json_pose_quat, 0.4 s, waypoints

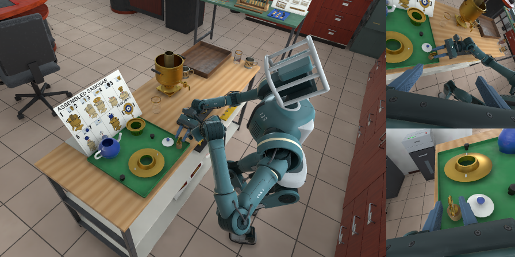R 488 23 74, 28 80 -53, 94 -33 0, 34. L 373 171 342, 28 -69 -66, -69 -62 36, 110. Base. Camera 306 875 1056, 9 -69 -72, -98 -21 7
{"right": {"position": [0.488, 0.023, 0.074], "rotation": [0.280, -0.713, -0.507, -0.394], "gripper": 0.034}, "left": {"position": [0.373, 0.171, 0.342], "rotation": [0.307, 0.859, -0.306, 0.272], "gripper": 0.110}, "base": [0.000, 0.000, 0.000]}

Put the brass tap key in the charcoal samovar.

{"right": {"rotation": [0.281, -0.712, -0.509, -0.393], "gripper": 0.000}}
